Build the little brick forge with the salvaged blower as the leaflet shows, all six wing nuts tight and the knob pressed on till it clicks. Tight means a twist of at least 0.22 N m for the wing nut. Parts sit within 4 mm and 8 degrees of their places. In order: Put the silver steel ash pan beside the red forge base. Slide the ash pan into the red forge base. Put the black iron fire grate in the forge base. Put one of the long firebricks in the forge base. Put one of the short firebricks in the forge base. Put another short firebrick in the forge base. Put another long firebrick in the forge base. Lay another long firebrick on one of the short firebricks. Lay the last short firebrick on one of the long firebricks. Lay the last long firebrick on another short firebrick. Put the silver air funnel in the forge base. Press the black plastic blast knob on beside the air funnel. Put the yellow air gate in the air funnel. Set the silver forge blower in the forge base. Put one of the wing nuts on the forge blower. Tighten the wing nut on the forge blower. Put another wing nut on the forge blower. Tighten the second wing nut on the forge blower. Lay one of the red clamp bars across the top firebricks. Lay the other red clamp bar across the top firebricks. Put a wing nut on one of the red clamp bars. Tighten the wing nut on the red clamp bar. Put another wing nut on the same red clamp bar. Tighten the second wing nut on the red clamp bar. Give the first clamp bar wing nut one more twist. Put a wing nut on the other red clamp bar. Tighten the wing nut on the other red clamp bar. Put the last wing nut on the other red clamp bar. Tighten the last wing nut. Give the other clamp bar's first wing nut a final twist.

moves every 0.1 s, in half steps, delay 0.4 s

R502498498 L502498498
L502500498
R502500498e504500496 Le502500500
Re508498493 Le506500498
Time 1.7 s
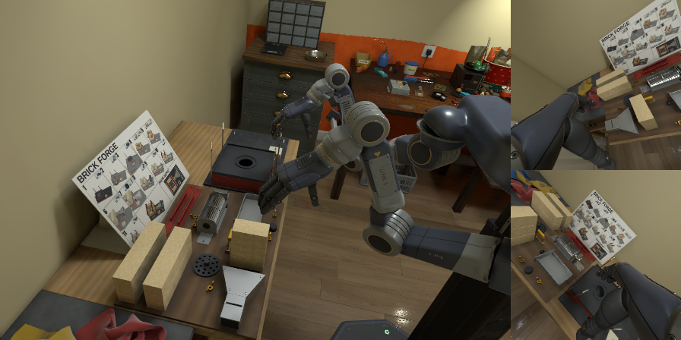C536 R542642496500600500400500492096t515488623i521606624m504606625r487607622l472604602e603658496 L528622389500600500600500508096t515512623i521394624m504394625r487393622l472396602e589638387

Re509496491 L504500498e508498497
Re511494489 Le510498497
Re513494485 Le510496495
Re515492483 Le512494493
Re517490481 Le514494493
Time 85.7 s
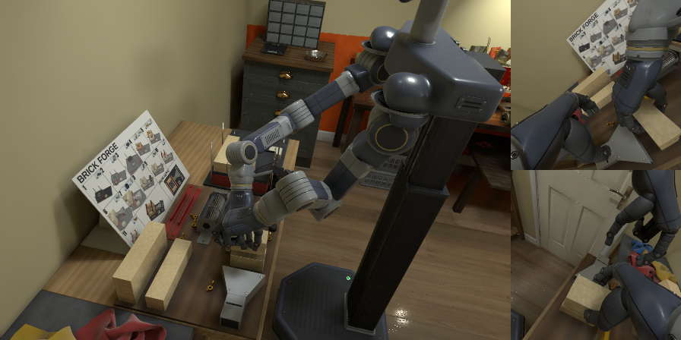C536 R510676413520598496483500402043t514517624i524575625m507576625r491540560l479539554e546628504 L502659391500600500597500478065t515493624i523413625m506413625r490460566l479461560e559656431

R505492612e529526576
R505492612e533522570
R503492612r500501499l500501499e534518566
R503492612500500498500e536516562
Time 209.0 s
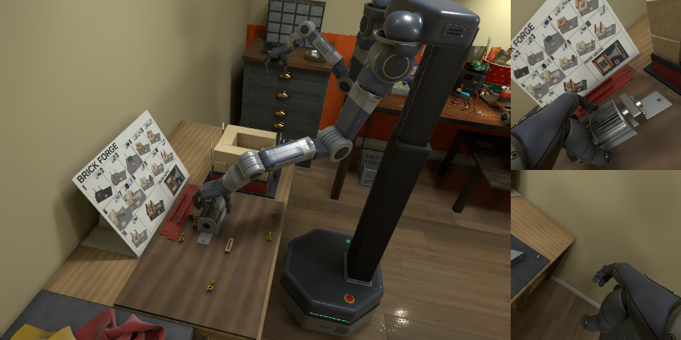C536 R536642642500600500402500521064t515507625i524586625m506586625r490540566l479539559e618635612 L480692457500600501598500480082t515501624i523404627m506405625r490459566l478460559e575639481

Lt500496500m500505500
Lt500496500m500505500
Lt500496500m501500500
Lt500501500m500499500
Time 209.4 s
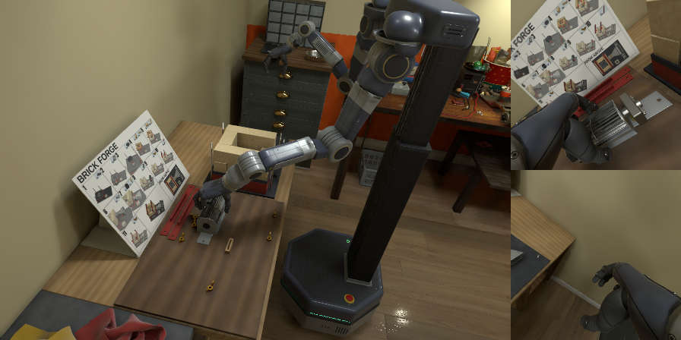C536 R536642642500600500402500521064t515507625i524586625m506586625r490540566l479539559e618635612 L480692457500600500598500480073t515496624i524405627m506411625r490459566l478460559e575639481

Lt501483499i500507502m500509499r500500499l501500499
Lt502465494i499516503m499519496r500500497l501500497
Lt504452486i499524503m499525494
Lt503455486m499526493r500500497
Lt503455485i499517500m500532492r500500497l500500498
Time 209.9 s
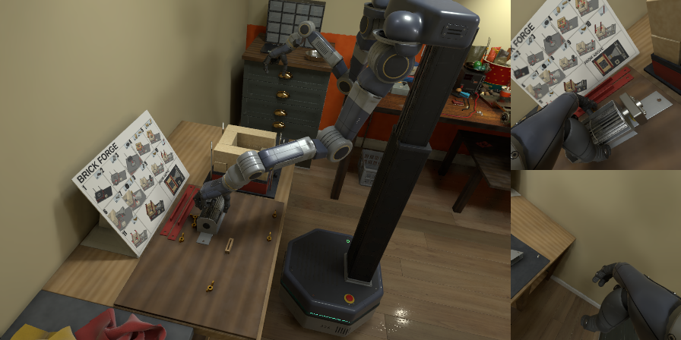C536 R536642642500600501402500521064t515507625i524586625m506586625r490540566l479539559e618635612 L480692457500600500598500480072t515492624i523398626m506413625r490459566l478460559e575639481

Lt503456485l501500498
Lr500500497l501499498
Lr500500497l500499498
L502492500
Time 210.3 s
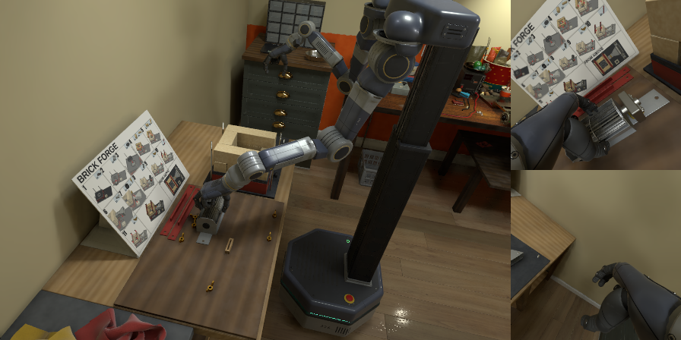C536 R536642642500600500402500521064t515507625i524586625m506586625r490540566l479539559e618635612 L480692457500600500598500480060t516486625i523410628m505412625r490460563l479460557e575639481

L502464500r500499497l500500498
L500428500
L500396500t502455485l500499498
L502384500
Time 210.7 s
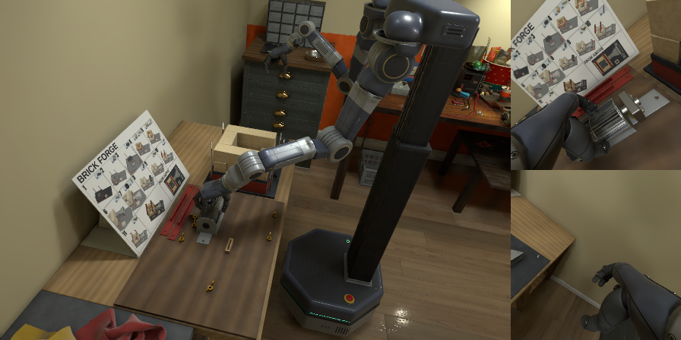C536 R536642642500600501402500521064t515507625i524586625m506586625r490540566l479539559e618635612 L480692457500600500598500480059t516486625i523411628m506412625r490460559l479459554e575639481

L504384504500502500500i500515500r499499499
L505386508500504500500e462486509
L507390520500508500500
L511394537500512500500
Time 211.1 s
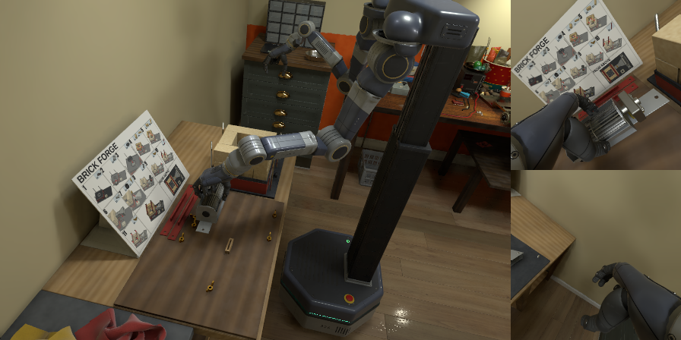C536 R535642642500600501402500521064t515507625i524586625m506586625r490540566l479539559e618635612 L480676457500600500598500480059t517486625i523411628m506412625r490459557l478459552e574639482

L518408557500518500500
L523424575500524500500
L528446590502530500500t501455485r500499499
L529464600502534500500
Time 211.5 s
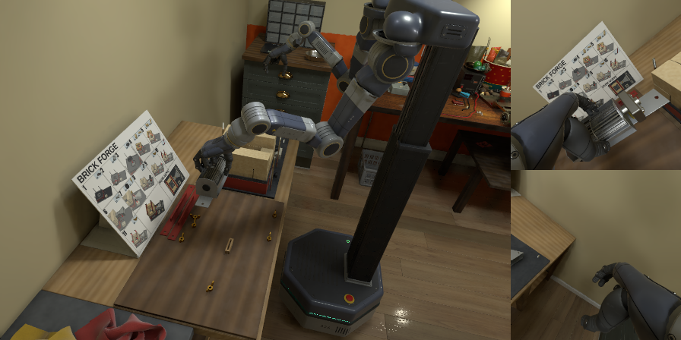C536 R535642642500600501402500521064t515507625i524586625m506586625r490540566l479539559e618636612 L481653460499600500597501475059t517486625i523411628m506412625r490458556l478458551e567636483

L531484604500536498500
L531496606500536500500
L531502606502534500500
L531504604502534500500
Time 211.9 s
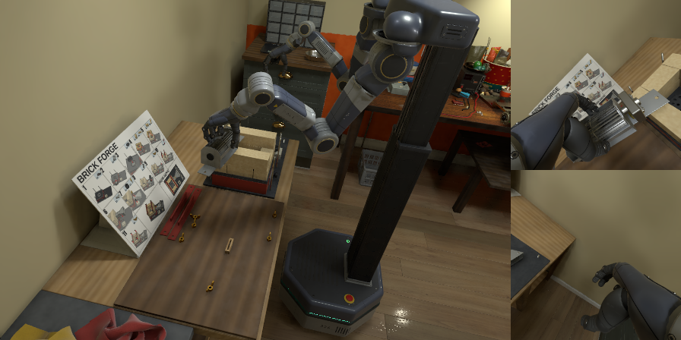C536 R536642642500600501402500521064t515507625i524586625m506586625r490540566l479539559e618636612 L486639478499600500590501457059t516486625i523411628m506412625r490458556l478458551e564635485

L531506604500534500500
L531506602500534500500
L531506604502534500500e506496524
L531506604502534500500
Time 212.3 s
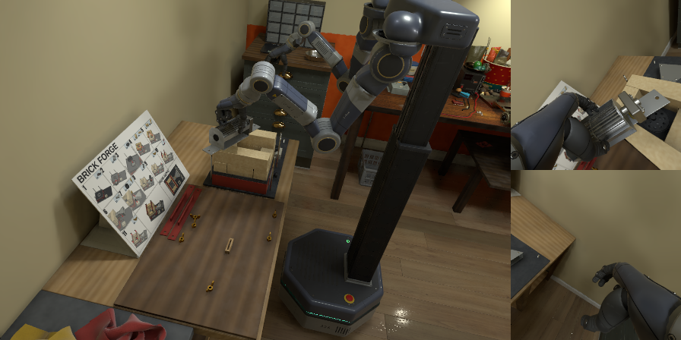C536 R536642642500600500402500521064t515507625i524586625m506586625r490540566l479539559e618636612 L492639501500600500576500435059t516486625i523411628m506412625r490457556l478458551e568636488

L531504604502534500500
L531504602502534500500
L531504602500534500500
L531504602500534502500
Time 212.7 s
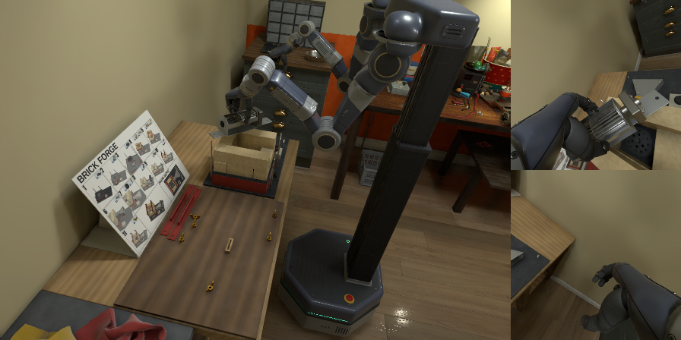C536 R536642642500600501402500521064t515507625i524586625m506586625r490540566l479539559e618635612 L499641525500600500556500417059t516486625i523411628m506412625r490457556l478458551e571636492

L531504602502536502500
L531504602502536500500
L531504602502534500500
L531506602502532500500
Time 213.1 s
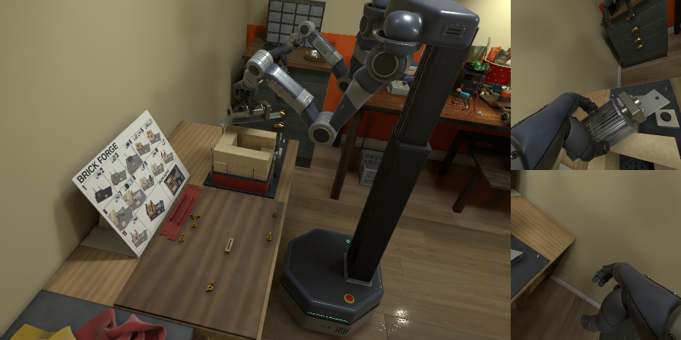C536 R536642642500600500402500521064t515507625i524586625m506586625r490540566l479539559e618635612 L505643548500600499532499405059t516486625i523411628m506412625r490457556l478458551e569634497

L531512600502534500500
L528524594502532502500e487466549
L523548579502526502500
L518572561502520500500
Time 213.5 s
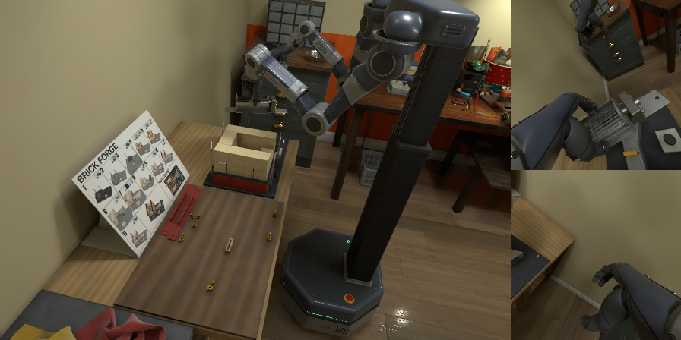C536 R536642643500600500402500521064t515507625i524586625m506586625r490540566l479539559e618635612 L512645572500600499506499400059t515486625i523411628m506412625r490457556l478458551e565630505

L510590533502512500500
L505598512
L502590500502502502500
L502570496
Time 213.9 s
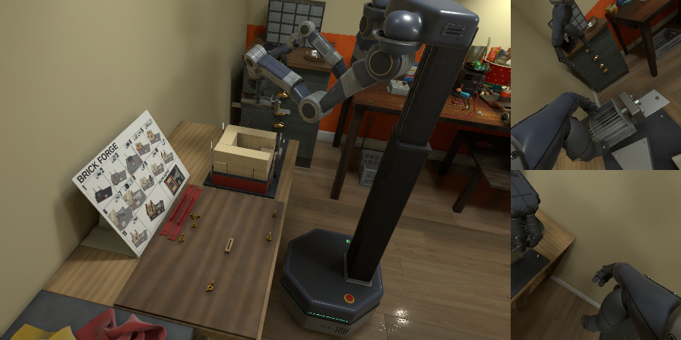C536 R536642643500600500402500521064t515507625i524586625m506586625r490540566l479539559e618635612 L517654592500600499483499401059t515486625i523411628m506412625r490457556l478458551e563623514

L500536494
hold
hold
hold
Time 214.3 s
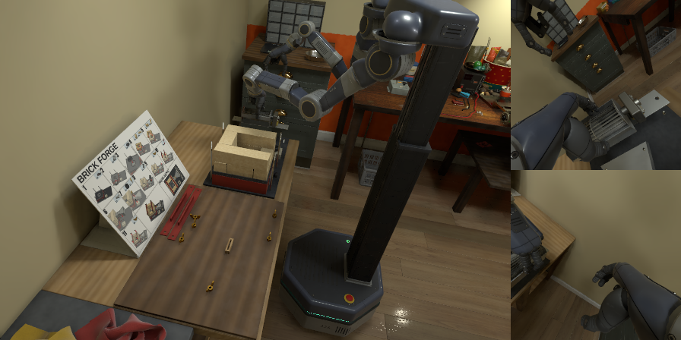C536 R536642642500600500402500521064t515507625i524586625m506586625r490540566l479539559e618635612 L518675596500600500479499402059t515486625i523411628m506412625r490457556l478458551e563622516

hold
hold
hold
L502494496
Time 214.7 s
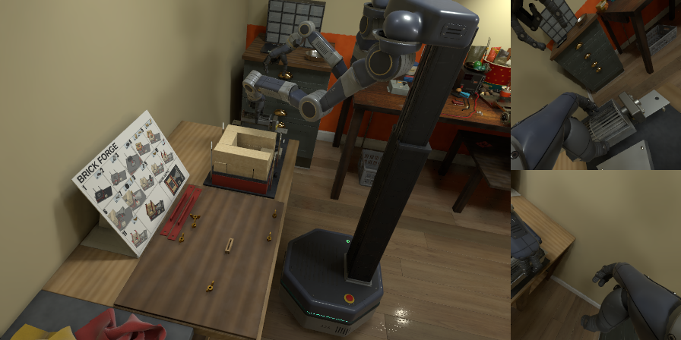C536 R536642643500600500402500521064t515507625i524586625m506586625r490540566l479539559e618635612 L518678595499600500479500402059t515486625i523411628m506412625r490457556l478458551e563622515

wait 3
L502496496500500496500
L500498496500502494500
L500510494500502496500
L500524494
L502532494
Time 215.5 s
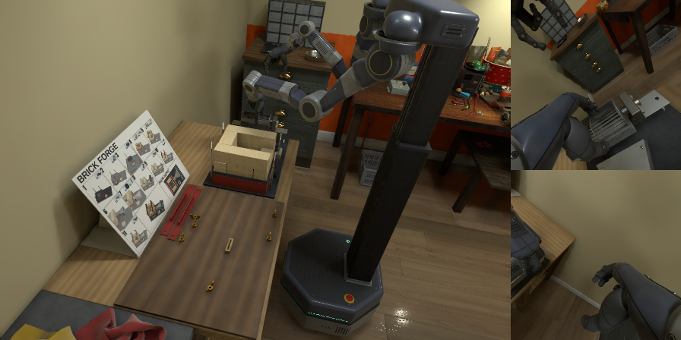C536 R536642642500600500402500521064t515507625i524586625m506586625r490540566l479539559e618635612 L518678595500600500479500402059t515486625i523411628m506412625r490457556l478458551e563623515

L502528494500500500500
L501518490
L499506488
L501502490
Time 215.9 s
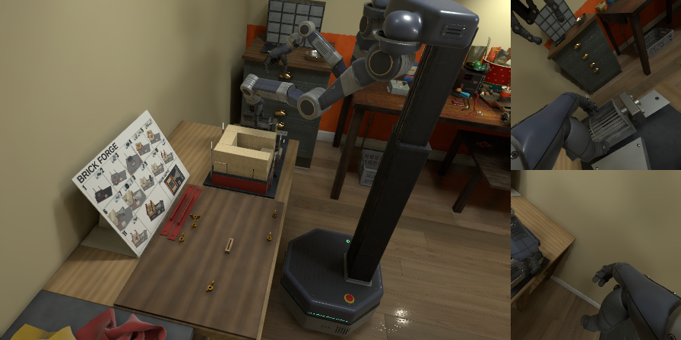C536 R536642643500600500402500521064t515507625i524586625m506586625r490540566l479539559e618635612 L517683594503600499478500402059t515486625i523411628m506412625r490457556l478458551e561621516

L502502494t503455485i498516500
L502502496
L502502498
L500504498
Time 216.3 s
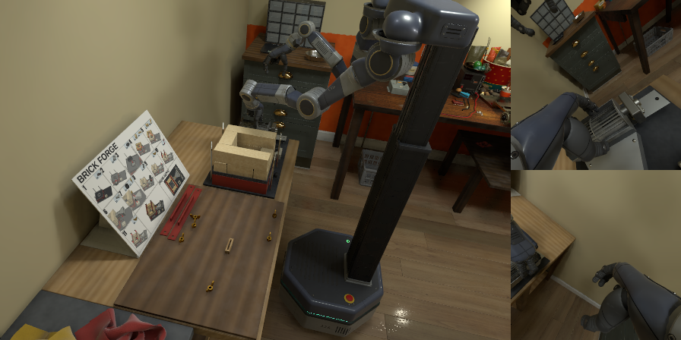C536 R536642643500600500402500521064t515507625i524586625m506586625r490540566l479539559e618635612 L517687593503600499478500402059t515486625i523411628m506412625r490457556l478458551e561621516

L500504498
hold
hold
hold
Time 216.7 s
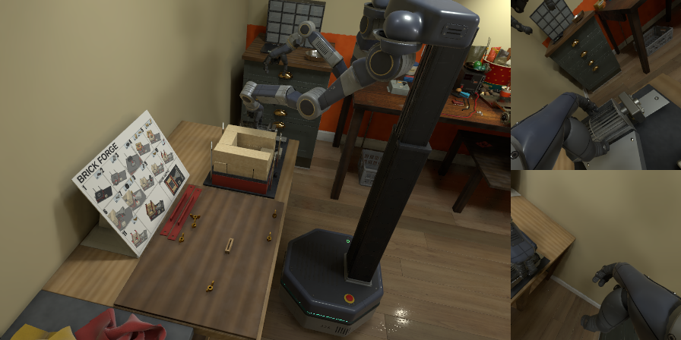C536 R536642642500600500402500521064t515507625i524586625m506586625r490540566l479539559e618635612 L517689593503600499478500402059t515486625i523411628m506412625r490457556l478458551e561621516

L502500496
L502504496
L502506498
L502506498
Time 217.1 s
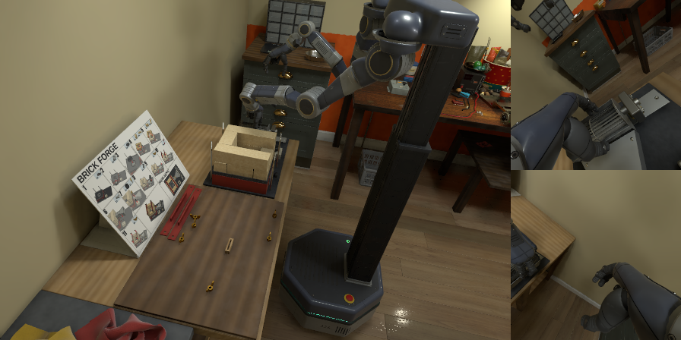C536 R536642643500600500402500521064t515507625i524586625m506586625r490540566l479539559e618635612 L517690593503600499478500402059t515486625i523411628m506412625r490457556l478458551e560620516

hold
hold
hold
L502502496t501465491i499512500m500524495
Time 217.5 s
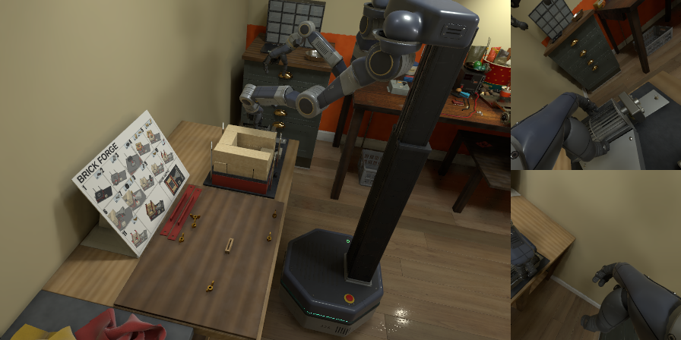C536 R536642643500600500402500521064t515507625i524586625m506586625r490540566l479539559e618635612 L517692593503600499478500402059t516486625i523411628m506412625r490457556l478458551e560620516

Lt500488498i500504500m500509499
Lt500501500i500499500m500499500
L502502496t500502500i500498500m500498500
Lt500503500i500497500m500497500
Lt499504500i500497500m500496500
Lt499515499i500492499m500492500r500501504l501502502
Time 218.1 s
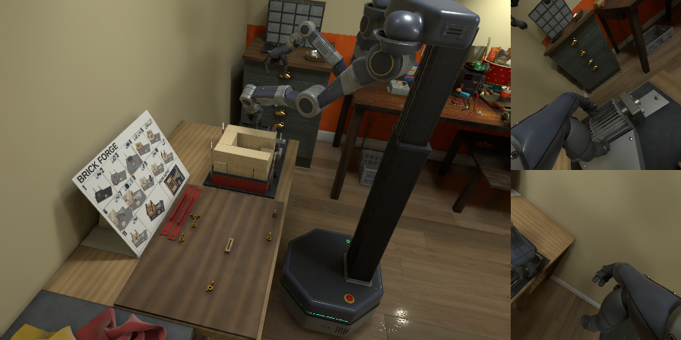C536 R536642642500600500402500521064t515507625i524586625m506586625r490540566l479539559e618635612 L517692593503600499478500402061t516487624i523411628m506411625r490457556l478458551e559619517

Lt499518499i500491498m500495500r500501503l501502505
Lt499516499i501491498m500499500r500502507l500501504
Lt499509499m500503500r500501504l500501503
Li501499500
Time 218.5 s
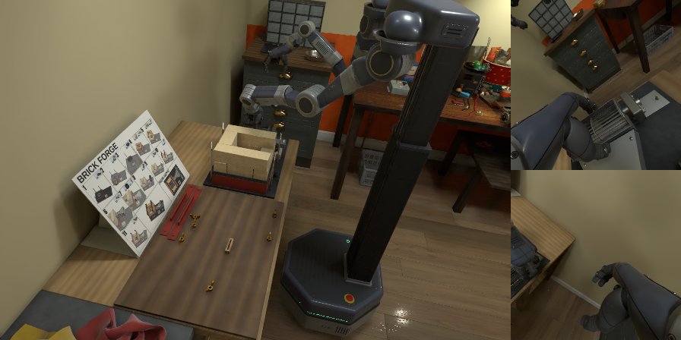C536 R536642642500600500402500521064t515507625i524586625m506586625r490540566l479539559e618635612 L517692593503600499478500402068t516490625i523406628m507407626r490457556l478458551e559619517

Lt499500500i500502500r500500502l500500502
Lt500497500i500504500r500500502l501500502
Lt500494501i500505500r500500502
Lt501493501i500505500r500500502l501500502
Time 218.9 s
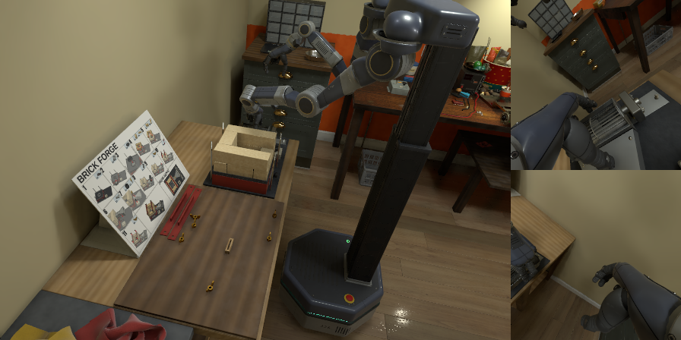C536 R536642642500600500402500521064t515507625i524586625m506586625r490540566l479539559e618635612 L517692593503600499478500402092t515508623i524398626m507405626r490459562l478461556e559619517

Lt501493501r500500502
hold
Lt500495501l500500501
hold
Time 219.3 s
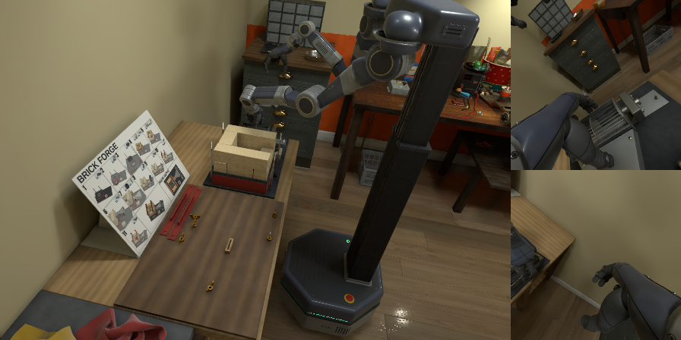C536 R536642642500600500402500521064t515507625i524586625m506586625r490540566l479539559e618635612 L517692592503600499478500402086t515505624i524403626m507406626r490459564l479461558e559619517

Lt500496500
Lt500496500
L502500498
hold
L502496498
L502470498
L502440498t500501500
L502418496t500503500
L504406496
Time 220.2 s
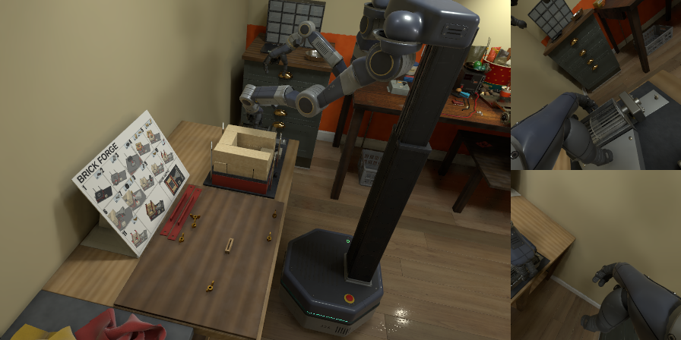C536 R536642642500600500402500521064t515507625i524586625m506586625r490540566l479539559e618635612 L517692593503600499478499402079t515500624i524406626m507406626r490459566l479461560e559619517

L502400498
L502402498
L500402498
L500408498
